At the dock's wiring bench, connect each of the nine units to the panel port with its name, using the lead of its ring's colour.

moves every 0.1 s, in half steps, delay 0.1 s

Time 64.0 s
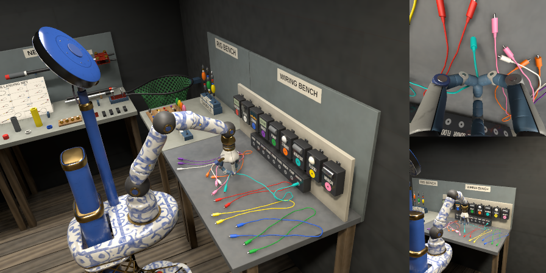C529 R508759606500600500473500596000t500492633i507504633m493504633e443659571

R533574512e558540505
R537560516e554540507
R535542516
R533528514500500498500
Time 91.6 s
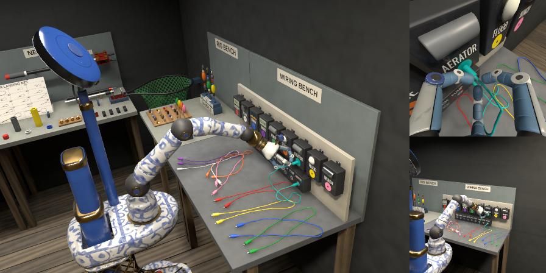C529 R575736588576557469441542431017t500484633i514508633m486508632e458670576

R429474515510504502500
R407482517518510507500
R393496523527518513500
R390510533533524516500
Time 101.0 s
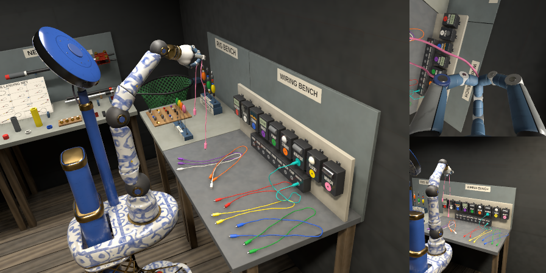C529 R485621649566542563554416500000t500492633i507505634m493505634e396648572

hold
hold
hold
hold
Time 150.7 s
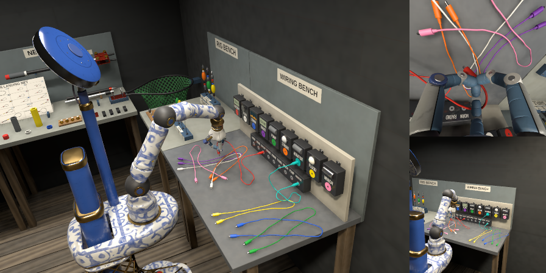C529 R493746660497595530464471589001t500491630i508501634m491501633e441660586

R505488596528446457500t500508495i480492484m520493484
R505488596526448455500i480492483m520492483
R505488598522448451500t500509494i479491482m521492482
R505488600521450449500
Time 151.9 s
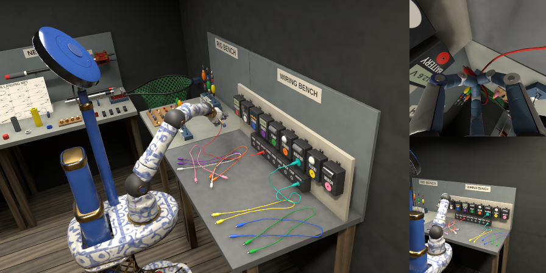C529 R504737727532560573407536511001t500491630i508501634m492501634e450678610

R548500540503494486500
R537502522
R524502509
R512500503502502498500t500506497i482494487m517494487
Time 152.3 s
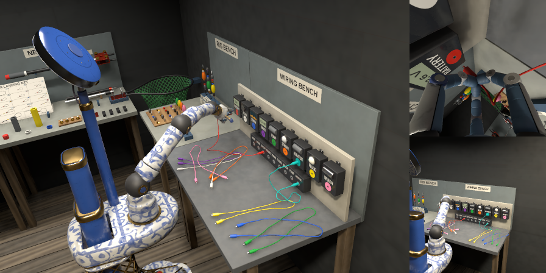C529 R511737733533558575409541508001t500491630i508501634m492501634e454685614

Ri483494487
hold
R500500498
hold
hold
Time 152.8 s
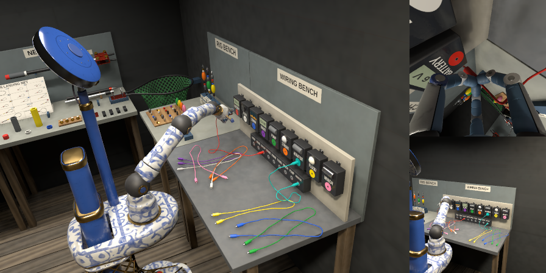C529 R512737733534557575410542509001t500491630i508501634m492501634e454686615

R502500500
R506500502
R508500502
R510500504
R510500504
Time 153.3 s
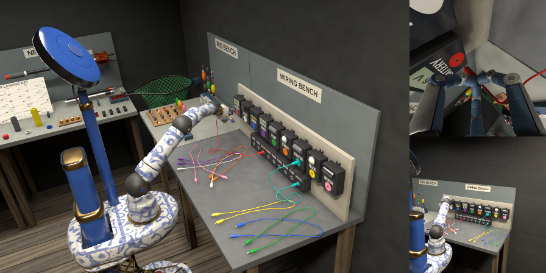C529 R513737733534557575410542509001t500491630i508501634m492501634e455687615

R508500502
R508500502
R510498502
R510500504
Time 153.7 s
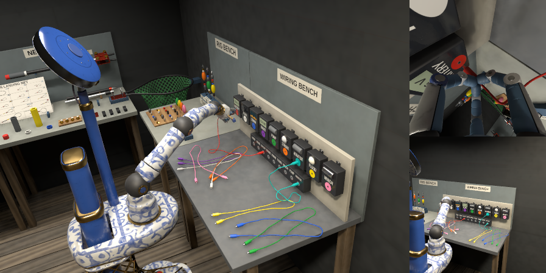C529 R515737734534557575410542509001t500491630i508501634m492501634e456690616

R508500502
R508498502
R508498504
R508500504
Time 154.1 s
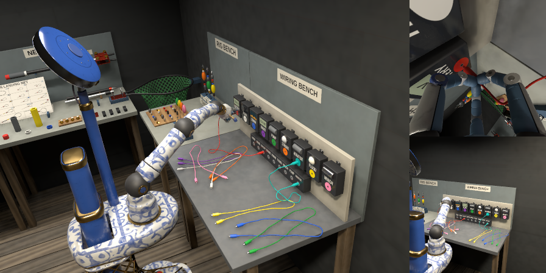C529 R517737735534557575410542509001t500491630i508501634m492501634e457692617

R508500502
R510498502
R512500503t500507496i482493486m518493486
R514500505t500508495i480492484m519492484
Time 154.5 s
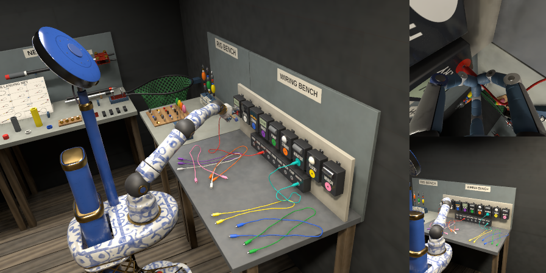C529 R518737735534557575410542509001t500492630i508502634m492502634e457694618

R516500505t500509494i479490482m521491482
R516500505t500509493i478490480m522490480
R518500505
R520500507
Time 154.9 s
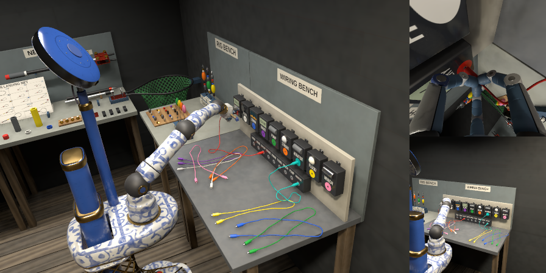C529 R519737736534557575409542509000t500493630i508503634m492503635e458696619

R522500507t500508494
R518502507
R522502507i477488481m522489481
R524502509
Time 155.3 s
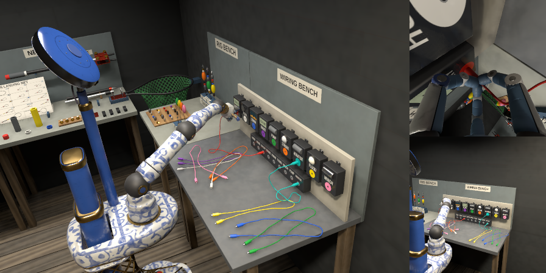C529 R520737736533557575409541509000t500494629i509504634m492504634e458698620

R504504502500500500500
hold
hold
R508502502
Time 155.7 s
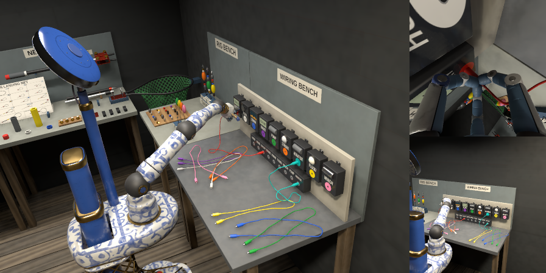C529 R520737736533558575409541509000t500494630i508504635m492504635e458697619

R508502502
hold
R506502502
R502500500502500498500
R498500498i477488480
R496500498m522489480
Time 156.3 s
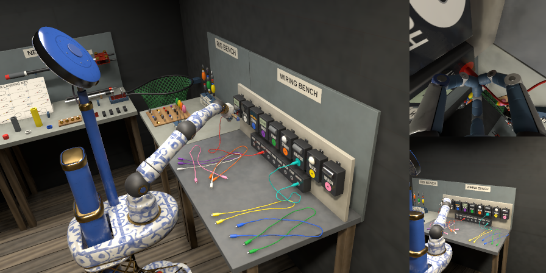C529 R520737736533557575409542509000t500493630i508503635m492503635e458697619

R494500498t500509493
R494500498t500506495i481492485m518492485
R494500498t500508495i480491484m519492484
Rt500509493i478491481m521491481
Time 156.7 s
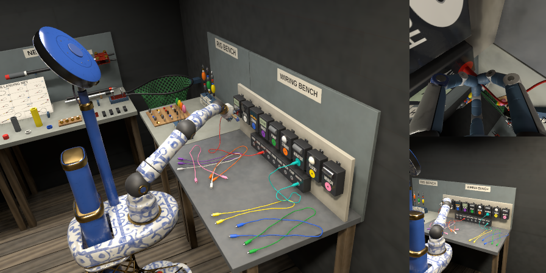C529 R520737736534557575410542509000t500492631i508501635m492501635e458695618

Rt500511492i477490479m523491479
hold
hold
R498498500
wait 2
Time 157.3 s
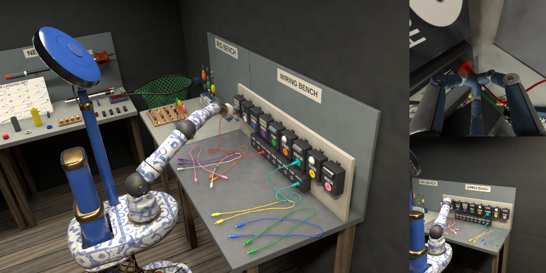C529 R520737736534557575410542509000t500492631i508501635m492501635e458695618

hold
R500498500
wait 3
Rm522491480
Rt500505495i485495486m515495486
Rt500496499i498502494m502502494
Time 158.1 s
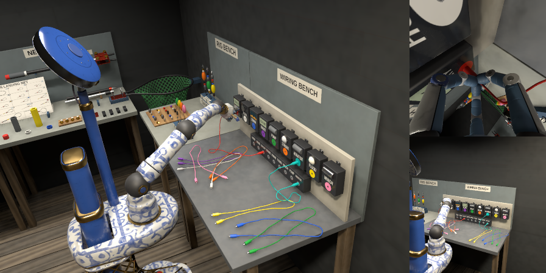C529 R520737736533557575410542509000t500492631i508501635m492501635e458695618

Rt500491501i507507497m493507497
Rt500491502i508508498m492508498
Rt500493503i509509500m491509500
Ri505504501m496504501
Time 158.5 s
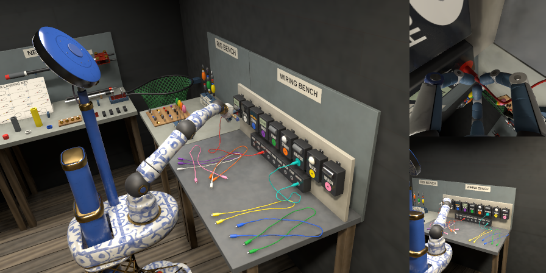C529 R519737736534557575410542509018t500483632i515508632m485508632e458695618

Ri501501501m499501501
Ri499499500
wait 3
R498498496
R491494486
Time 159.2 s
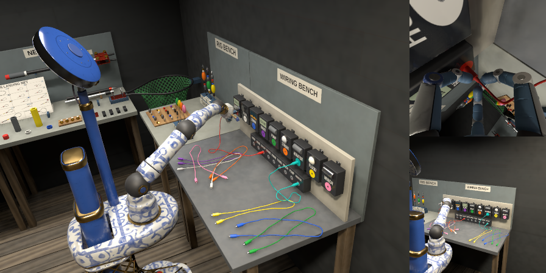C529 R519737736534557575410542509021t500482633i516509632m484509633e458695618

R483486471
R479478445498502506500
R476480419497506512500
R481490395497512522500
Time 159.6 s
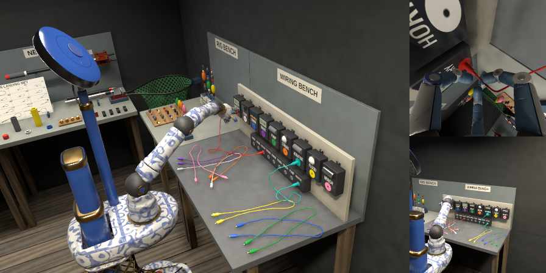C529 R516734727533558574409540510021t500482633i516509632m484509633e457687612

R486498379494516532500
R494506374492520536500
R498508372492522540500
R500510374492524542500
